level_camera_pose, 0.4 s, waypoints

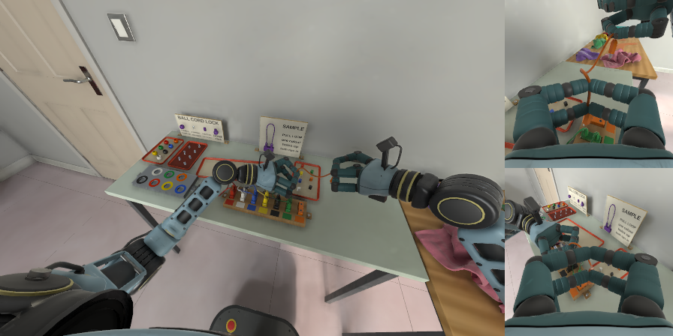R 204 307 309, -57 39 72, 79 0 62, 0, tips 19 -3 110, 19 6 111, -19 5 110, -19 -5 110. L 141 378 334, 98 17 5, 5 1 -100, 0, tips 19 5 109, 19 -7 109, -19 -6 109, -19 6 109. Base. Camera 547, 0 71 70, 100 0 0
R551577327443539572579500562000t500500500i500500500m500500500r500500500 L535595333598517505505501400000t500500500i500500500m500500500r500500500 B500500500

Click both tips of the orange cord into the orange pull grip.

R558594326441528575579500562000t500514487i500479478m500481480r500519480 L544599333598518505505501400000t500494496i500509493m500509494r500491493
